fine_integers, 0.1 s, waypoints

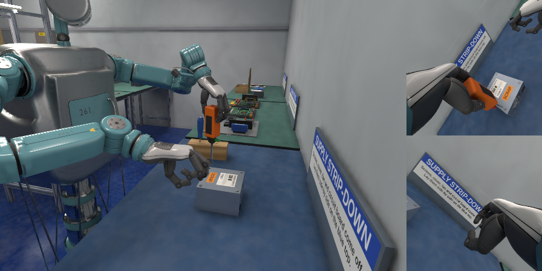R 562 -204 198, 50 4 -86, 86 7 50, 9, tips 17 30 106, 18 64 108, 6 43 74. L 530 91 283, 0 1 -100, -93 37 0, 35, tips 13 -20 124, 21 -69 125, 4 -71 125. Base. Camera 713 -690 500, -25 91 -33, 96 27 2
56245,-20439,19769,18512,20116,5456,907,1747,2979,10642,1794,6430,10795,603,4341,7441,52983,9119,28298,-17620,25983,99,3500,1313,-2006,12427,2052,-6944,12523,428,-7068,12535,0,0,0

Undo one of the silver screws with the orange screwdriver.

56269,-20447,19836,18398,20110,5307,921,1745,2941,10684,1796,6402,10827,600,4385,7442,52580,9311,27898,-17569,26023,54,2049,2086,-7119,10015,2036,-3585,11109,498,-5156,11790,-16,-12,-1
